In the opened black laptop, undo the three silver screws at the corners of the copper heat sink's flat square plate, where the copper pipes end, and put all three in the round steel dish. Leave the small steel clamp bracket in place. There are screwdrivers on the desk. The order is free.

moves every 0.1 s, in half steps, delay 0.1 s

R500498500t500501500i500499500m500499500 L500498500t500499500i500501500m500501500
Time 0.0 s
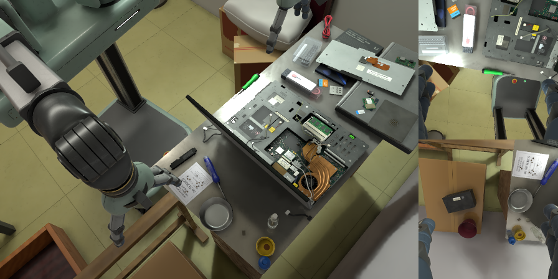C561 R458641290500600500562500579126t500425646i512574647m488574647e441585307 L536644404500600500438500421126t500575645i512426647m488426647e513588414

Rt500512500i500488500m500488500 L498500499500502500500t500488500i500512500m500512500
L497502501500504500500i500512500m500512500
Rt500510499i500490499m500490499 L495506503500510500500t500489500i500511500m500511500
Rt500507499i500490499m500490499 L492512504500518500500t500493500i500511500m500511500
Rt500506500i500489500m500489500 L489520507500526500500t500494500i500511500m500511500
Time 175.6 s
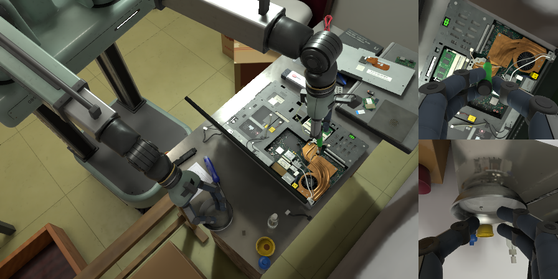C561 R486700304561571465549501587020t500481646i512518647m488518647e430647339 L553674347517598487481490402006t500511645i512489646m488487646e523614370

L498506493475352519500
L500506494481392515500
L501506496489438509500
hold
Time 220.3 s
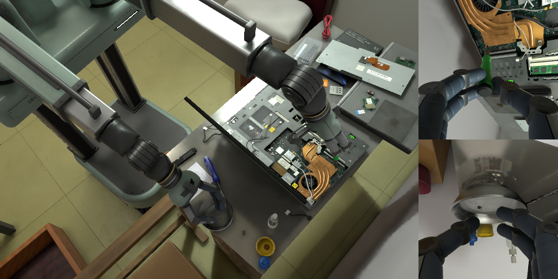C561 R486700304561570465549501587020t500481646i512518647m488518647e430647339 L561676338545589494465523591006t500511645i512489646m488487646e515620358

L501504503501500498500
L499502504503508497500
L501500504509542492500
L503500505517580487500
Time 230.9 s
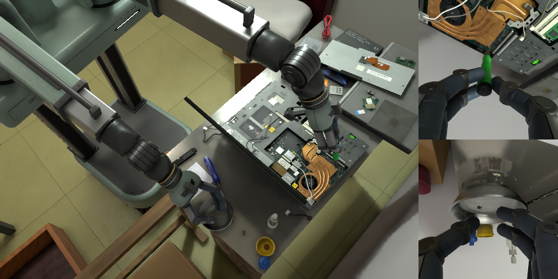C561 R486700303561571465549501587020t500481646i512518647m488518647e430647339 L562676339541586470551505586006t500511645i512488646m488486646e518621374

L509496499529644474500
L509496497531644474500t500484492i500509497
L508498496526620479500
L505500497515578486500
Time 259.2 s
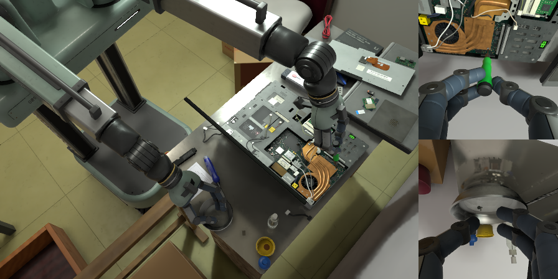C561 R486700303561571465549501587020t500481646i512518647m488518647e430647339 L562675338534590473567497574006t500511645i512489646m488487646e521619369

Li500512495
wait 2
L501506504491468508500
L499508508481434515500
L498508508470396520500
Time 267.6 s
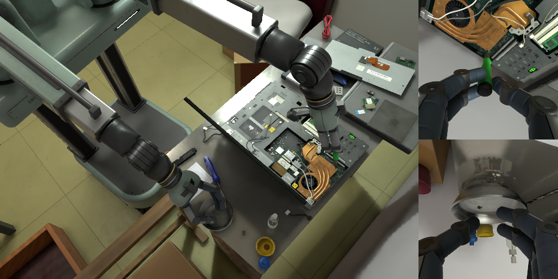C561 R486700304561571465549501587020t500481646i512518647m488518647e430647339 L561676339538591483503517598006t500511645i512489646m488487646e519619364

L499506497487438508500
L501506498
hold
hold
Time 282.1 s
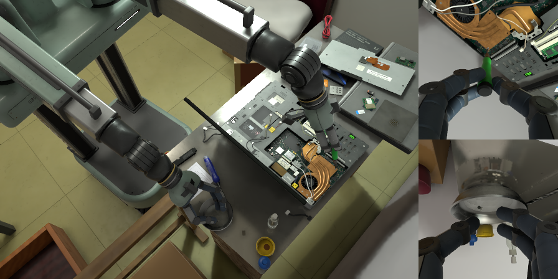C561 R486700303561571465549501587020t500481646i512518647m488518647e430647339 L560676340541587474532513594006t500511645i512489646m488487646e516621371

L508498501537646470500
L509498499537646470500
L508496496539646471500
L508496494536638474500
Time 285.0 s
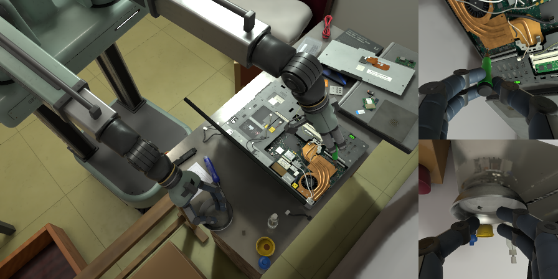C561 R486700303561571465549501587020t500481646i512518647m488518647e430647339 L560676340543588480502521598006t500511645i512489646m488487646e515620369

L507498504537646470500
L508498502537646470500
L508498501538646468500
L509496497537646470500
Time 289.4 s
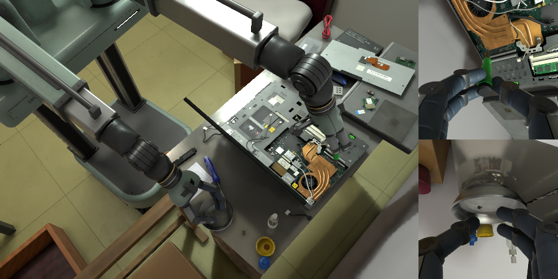C561 R486700303561571465549501587020t500481646i512518647m488518647e430647339 L561675339538592490466524591006t500511645i512489646m488487646e519618361

hold
hold
hold
L497504501494488498500
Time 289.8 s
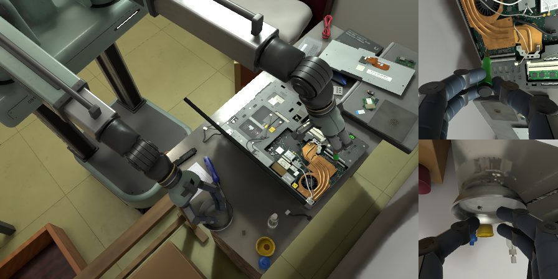C561 R486700303561571465549501587020t500481646i512518647m488518647e430647339 L561675339539592491462525589006t500511645i512489646m488487646e519618361

L492502504491486495500
L491502508500524487500
L495502509515578480500
L499500508528620473500
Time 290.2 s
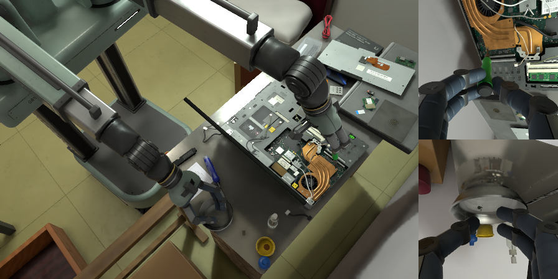C561 R486700303561571465549501587020t500481646i512518647m488518647e430647339 L560676339542590486473527592006t500511645i512489646m488487646e516619364

L504500508535638469500
L507500504538644468500
L508498502538646468500
L508498501537646470500
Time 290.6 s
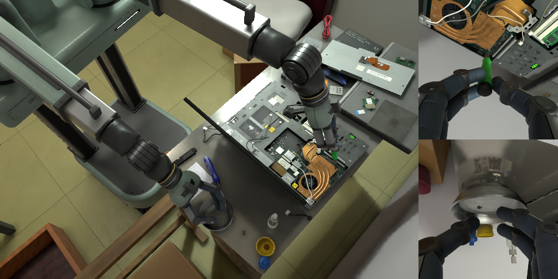C561 R486700303561571465549501587020t500481646i512518647m488518647e430647339 L561676340539587470551506586006t500511645i512489646m488487646e517621373

L508498501537646470500
L509498499539646471500
L510498495536638474500
L509498492525588487500
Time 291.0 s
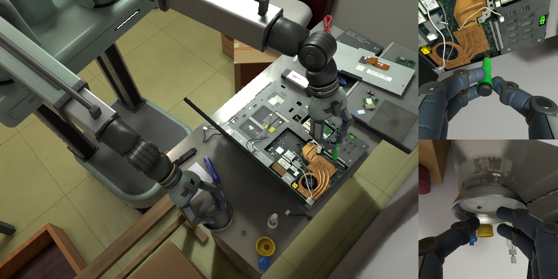C561 R486700303561571465549501587020t500481646i512518647m488518647e430647339 L562675340525589462596481520006t500511645i512489646m488487646e526619377

L509502492510526501500
L506504494495456515500
L504506495484406522500
L499506497477376526500
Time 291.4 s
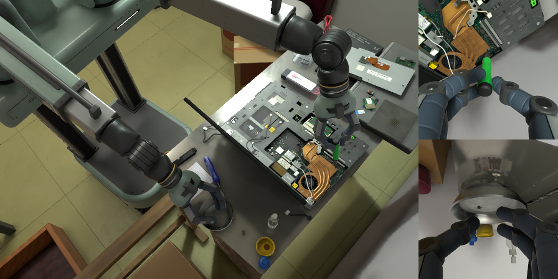C561 R486700304561571465549501587020t500481646i512518647m488518647e430647339 L563675339522591464596486524006t500511645i512489646m488487646e529618375

L496506499473364525500
L494508498473360525500
L493506496472358522500
L494506494472358522500
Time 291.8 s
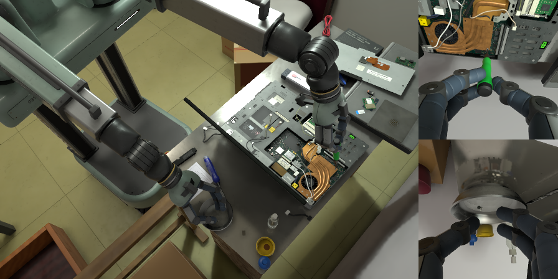C561 R486700304561571465549501587020t500481646i512518647m488518647e430647339 L562675339534590473553505585006t500511645i512489646m488487646e522619370

L496506494472358522500
L496506494470358522500
L493506496469366519500
L492504499475400511500
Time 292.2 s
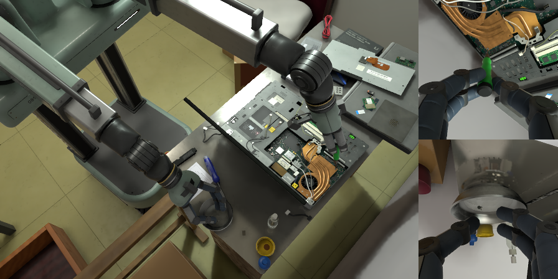C561 R486700304561571465549501587020t500481646i512518647m488518647e430647339 L561675339539591487476523594006t500511645i512489646m488487646e519618363

L491502503485448501500
L494502506502520488500
L498502508516582478500
L501502509528624471500
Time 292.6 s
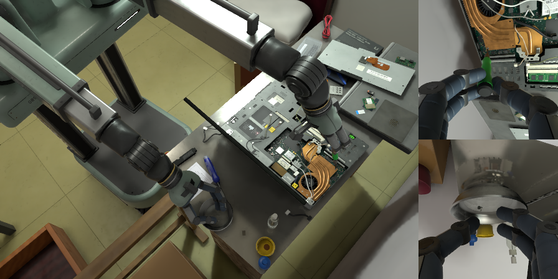C561 R486700303561571465549501587020t500481646i512518647m488518647e430647339 L560676339542590486472527592006t500511645i512489646m488487646e516619364

L504500508535640469500
L506500506538644468500
L507498504538646468500
L508498502537646470500
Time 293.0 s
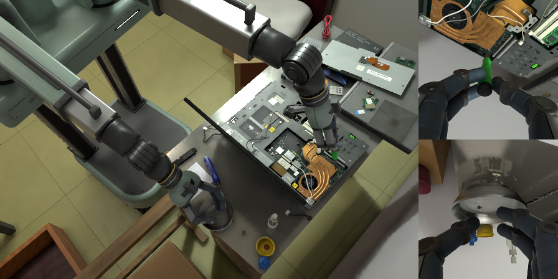C561 R486700303561571465549501587020t500481646i512518647m488518647e430647339 L561676340539587470551506586006t500511645i512489646m488487646e517621373

L508498501537646470500
L509498497537646470500
L508498494536638474500
L509500492525588487500
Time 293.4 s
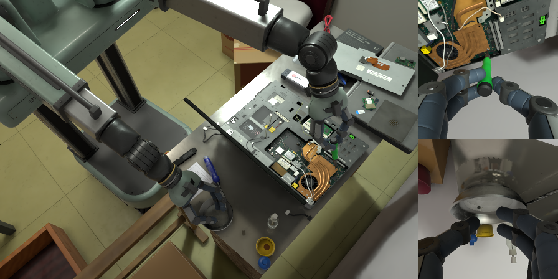C561 R486700303561571465549501587020t500481646i512518647m488518647e430647339 L562675340525589462596482520006t500511645i512489646m488487646e526619377

L509502492510526501500
L506504494496458513500
L504506495486410523500
L499506496479382525500
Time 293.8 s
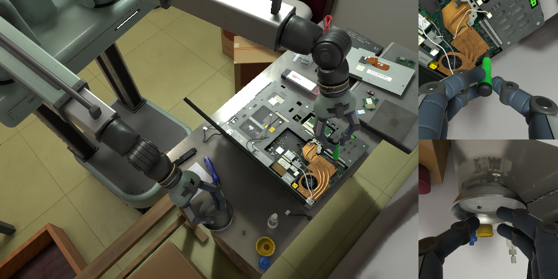C561 R486700304561571465549501587020t500481646i512518647m488518647e430647339 L563675339522591464596485523006t500511645i512489646m488487646e529618375

L497506497476370524500
L494508498474366523500
L494508498472364521500
L495506496472364522500
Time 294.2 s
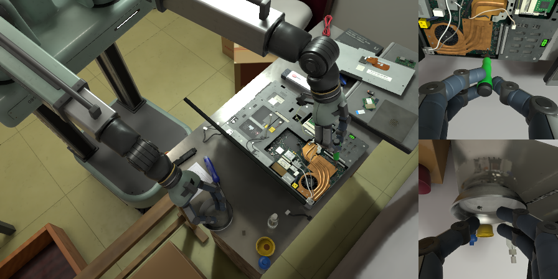C561 R486700304561571465549501587020t500481646i512518647m488518647e430647339 L562675339534590472556504583006t500511645i512489646m488487646e522619371

L496506494472364521500
L496506494472364521500
L496506494473370519500
L497506495481406515500i500509497
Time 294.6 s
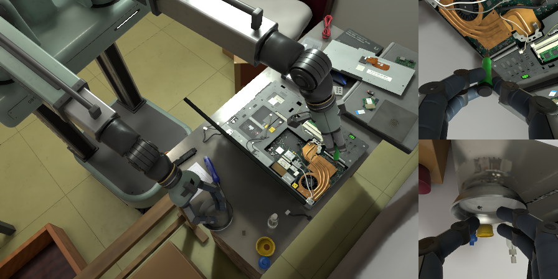C561 R486700304561571465549501587020t500481646i512518647m488518647e430647339 L561675339539591486484521596006t500511645i512489646m488487646e519618363

L499506497489446507500
L501506498
hold
hold
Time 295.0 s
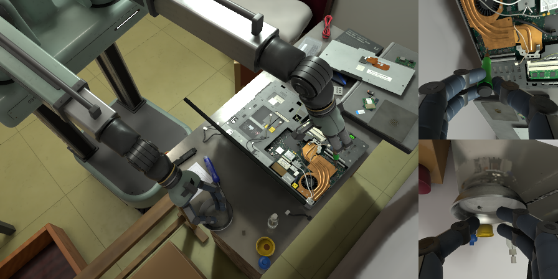C561 R486700304561571465549501587020t500481646i512518647m488518647e430647339 L561675339539592491462525589006t500511645i512489646m488487646e519618361

hold
L497504501494488498500
L492502506491486495500
L491502508500524487500
L495502509515578480500
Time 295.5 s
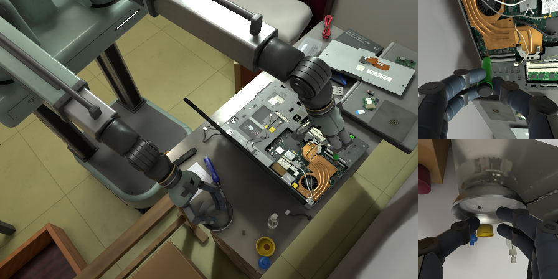C561 R486700303561571465549501587020t500481646i512518647m488518647e430647339 L560676339540591490459528587006t500511645i512489646m488487646e517619362

L501502509528620473500
L504500508535638469500
L507500504536644467500
L508498502538646468500
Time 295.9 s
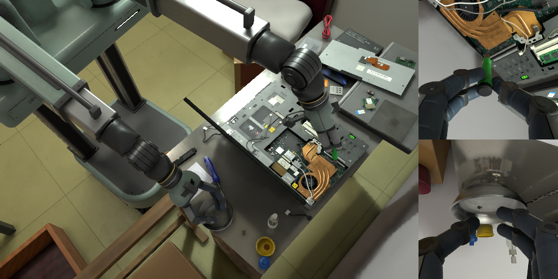C561 R486700303561571465549501587020t500481646i512518647m488518647e430647339 L560676340542588476522516596006t500511645i512489646m488487646e516621371

L508498501537646470500
L508498501537646470500
L509498497537646470500
L510498495536638474500
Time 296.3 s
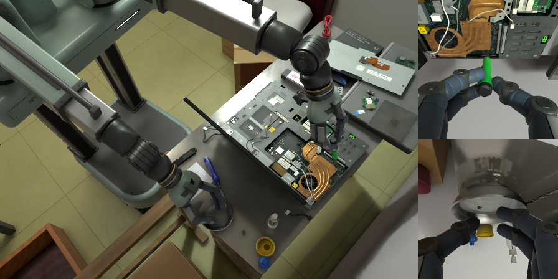C561 R486700303561571465549501587020t500481646i512518647m488518647e430647339 L561675340531588463587490549006t500511645i512489646m488487646e524620377

L511500493526588485500
L509502492510526501500
L506504494495456515500
L504506495484406522500
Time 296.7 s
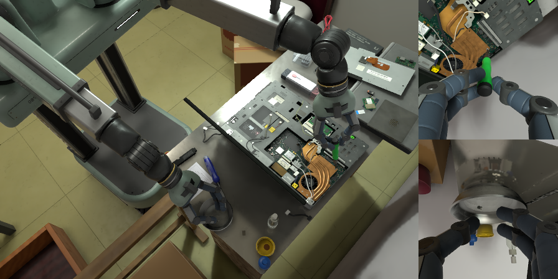C561 R486700304561571465549501587020t500481646i512518647m488518647e430647339 L563675339520591463598480505006t500511645i512489646m488487646e530618375

L499506497477376526500
L496508499473364525500
L494508498473360525500
L493508496474358523500
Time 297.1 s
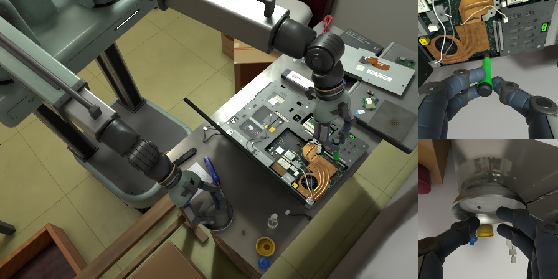C561 R486700304561571465549501587020t500481646i512518647m488518647e430647339 L563675339530590468575498566006t500511645i512489646m488487646e523619372

L494506494472358522500
L496506494472358522500
L496506494470358522500
L493506496469366517500
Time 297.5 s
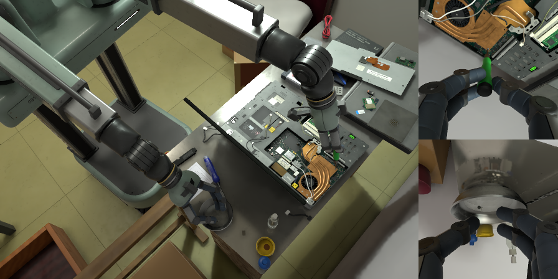C561 R486700304561571465549501587020t500481646i512518647m488518647e430647339 L562675339538591482506517598006t500511645i512489646m488486646e519618365

L492504499475400511500
L491502503485448501500
L494502506501520490500
L498502508516582478500
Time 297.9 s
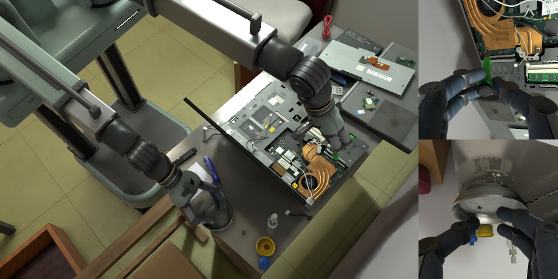C561 R486700303561571465549501587020t500481646i512518647m488518647e430647339 L560676339540591489460528587006t500511645i512489646m488487646e517619362

L501502509528622471500
L504500508533640469500
L506500506538644468500
L507500504538646468500
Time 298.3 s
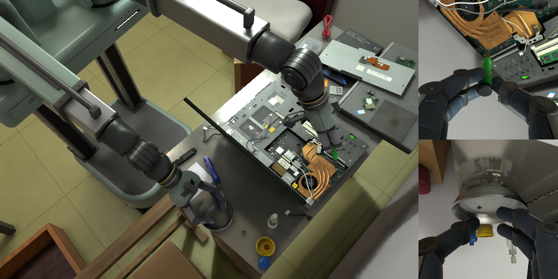C561 R486700303561571465549501587020t500481646i512518647m488518647e430647339 L560676340542588476522516596006t500511645i512489646m488487646e516620371

L508498502538646468500
L508498501537646470500
L509498497537646470500
L510498495536638474500
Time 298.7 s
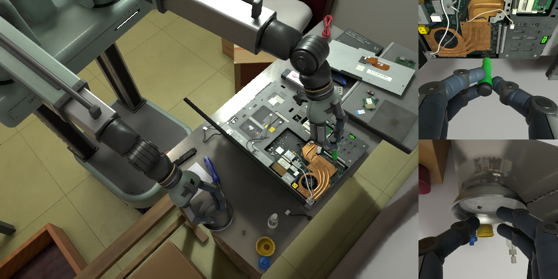C561 R486700303561571465549501587020t500481646i512518647m488518647e430647339 L561675340531588464587490549006t500511645i512489646m488487646e523620377

L511500493525590487500
L509502492510528501500
L506504494496458513500
L504506495486408523500
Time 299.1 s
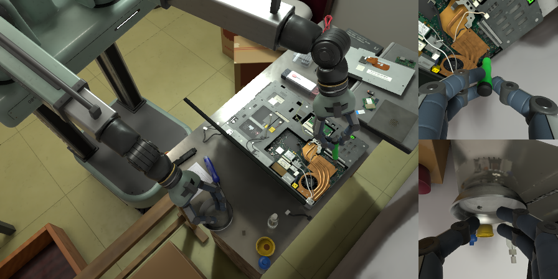C561 R486700304561571465549501587020t500481646i512518647m488518647e430647339 L563675339520591463598481505006t500511645i512489646m488487646e530618375

L499506496479380525500
L497506497476368524500
L494508498474366523500
L495508496472366521500
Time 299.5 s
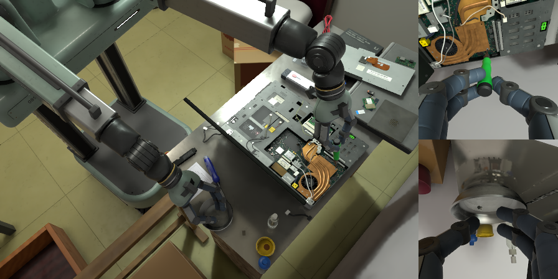C561 R486700304561571465549501587020t500481646i512518647m488518647e430647339 L563675339530590469577497564006t500511645i512489646m488486646e524619372

L495506496472364521500
L496506494472364521500
L494506494472364521500
L496506494472372521500
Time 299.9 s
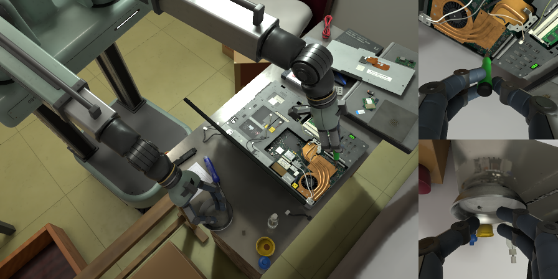C561 R486700304561571465549501587020t500481646i512518647m488518647e430647339 L562675339538590481512516598006t500511645i512489646m488486646e519619365

L497506495481406515500
L501506498489446507500
hold
hold
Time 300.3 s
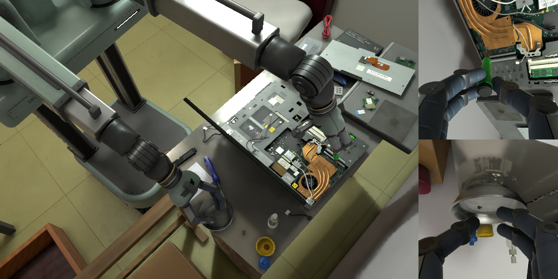C561 R486700303561571465549501587020t500481646i512518647m488518647e430647339 L561675339538592490462525589006t500511645i512489646m488486646e519618361

L501506498
hold
L498506499496492499500
L492504504490480497500
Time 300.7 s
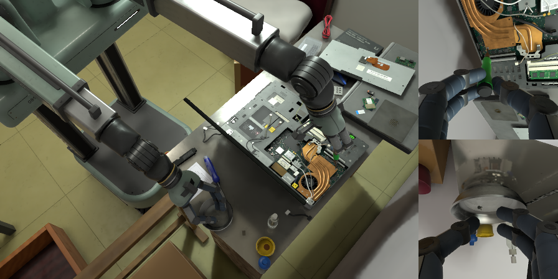C561 R486700303561571465549501587020t500481646i512518647m488518647e430647339 L561675339539592490461525589006t500511645i512489646m488486646e519618361

L492502506494500492500
L493502508507550483500
L499502508523602476500
L504500508533632471500
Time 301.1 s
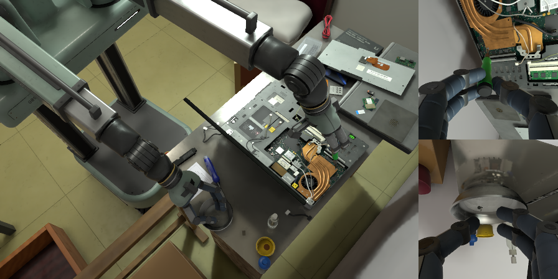C561 R486700303561571465549501587020t500481646i512518647m488518647e430647339 L560676340542589484481526595006t500511645i512489646m488487646e515620366

L506500506535642469500
L507500504538644468500
L508498502537646470500
L508498501538646468500
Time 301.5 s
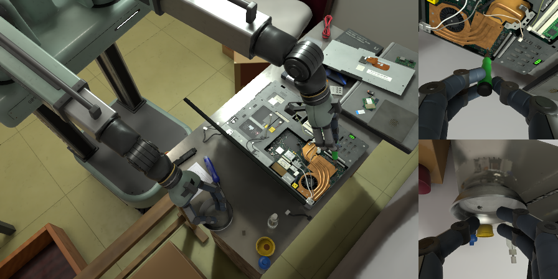C561 R486700303561571465549501587020t500481646i512518647m488518647e430647339 L561676340538587469559504581006t500511645i512489646m488487646e518621374

L509498499537648470500
L509498497537648470500
L508498494530616480500
L509500492517558493500
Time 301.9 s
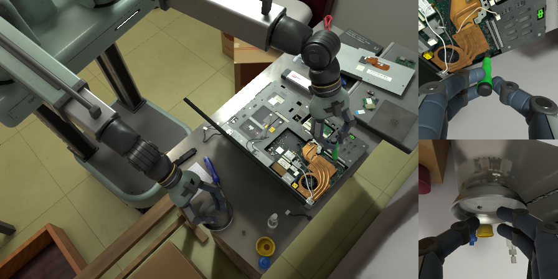C561 R486700303561571465549501587020t500481646i512518647m488518647e430647339 L562675340523590462597481512006t500511645i512489646m488487646e528619377

L509502492504488508500
L506504494489428520500
L501506496481388525500
L497506497475368526500
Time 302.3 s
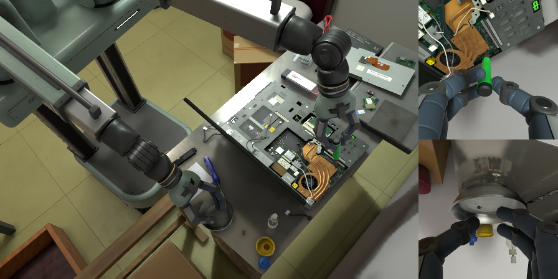C561 R486700304561571465549501587020t500481646i512518647m488518647e430647339 L563675339524591465594488533006t500511645i512489646m488487646e528618374

L494508498473362525500
L493508496472360522500
L493508496472358522500
L496506494472358522500
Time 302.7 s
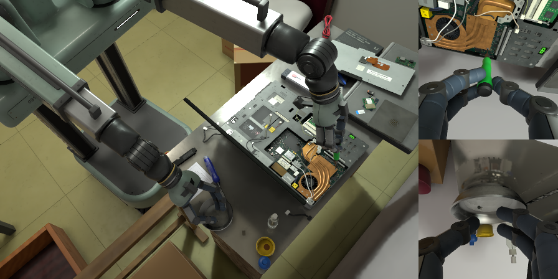C561 R486700304561571465549501587020t500481646i512518647m488518647e430647339 L562675339536590474543508590006t500511645i512489646m488486646e521619370

L496506494472358522500
L495506496470358522500
L492506498472382514500
L491504501477422505500
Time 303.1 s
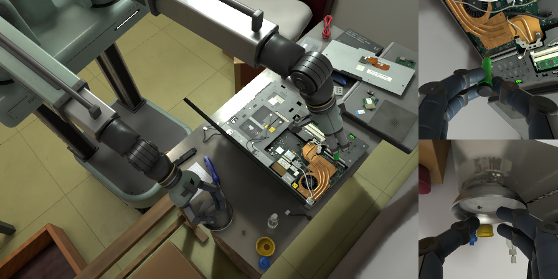C561 R486700303561571465549501587020t500481646i512518647m488518647e430647339 L561675339539592489468525591006t500511645i512489646m488486646e519618362

L490502505491484495500
L494502506509552484500
L499502508525604474500
L504500508533634471500
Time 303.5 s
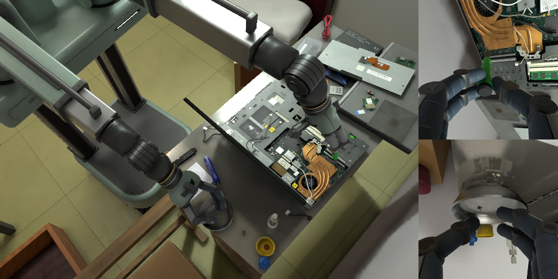C561 R486700303561571465549501587020t500481646i512518647m488518647e430647339 L560676340542589484480526595006t500511645i512489646m488487646e516620365

L506500506535644469500
L507500504537646470500
L508498502538646468500
L508498501538646468500
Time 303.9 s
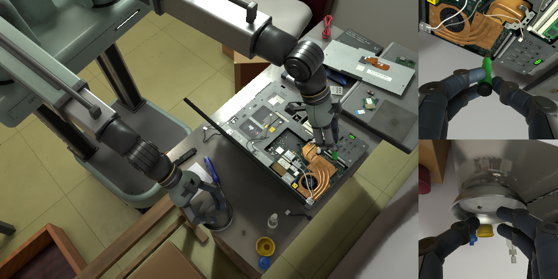C561 R486700303561571465549501587020t500481646i512518647m488518647e430647339 L561676340537587469559504580006t500511645i512489646m488487646e518620374

L509498499537646470500
L510498495536646472500
L509498492530616480500
L509500492517560493500
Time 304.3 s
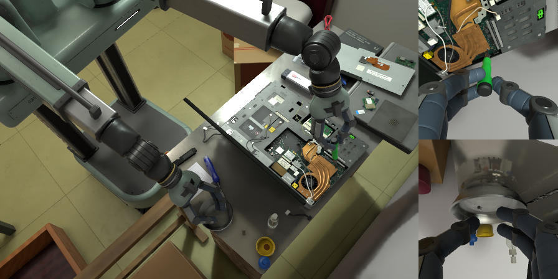C561 R486700303561571465549501587020t500481646i512518647m488518647e430647339 L562675339522590462597481512006t500511645i512489646m488487646e528619377

L506504494504490508500
L506504496492430518500
L501506496482392524500
L499506497476374524500
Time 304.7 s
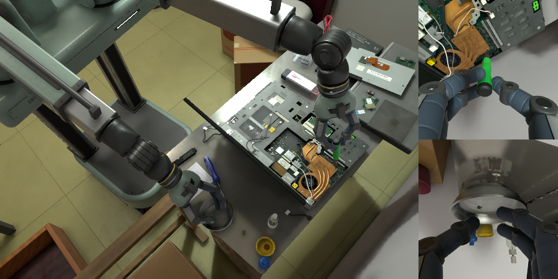C561 R486700304561571465549501587020t500481646i512518647m488518647e430647339 L563675339524591465594488532006t500511645i512489646m488486646e528618374

L496506499474368523500
L494506498474366523500
L493506496474364523500
L494506494472364521500
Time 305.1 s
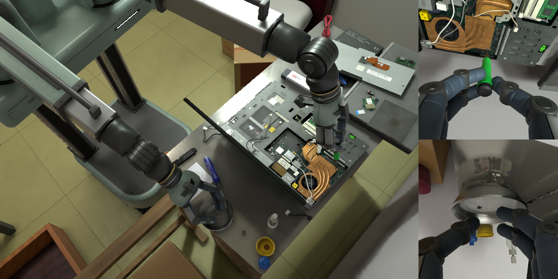C561 R486700304561571465549501587020t500481646i512518647m488518647e430647339 L562675339535590474547507588006t500511645i512489646m488486646e522619370

L494506494472364521500
L496506494472364521500
L496506494476386515500
L499506497484426510500
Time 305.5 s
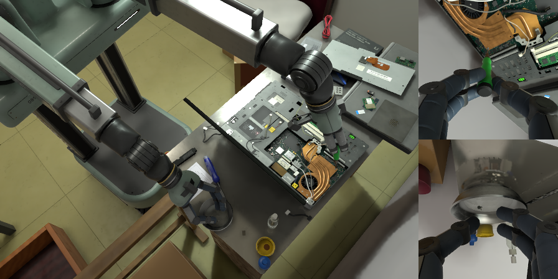C561 R486700303561571465549501587020t500481646i512518647m488518647e430647339 L561675339539591488475523594006t500511645i512489646m488486646e519618362

hold
L501506498
hold
hold
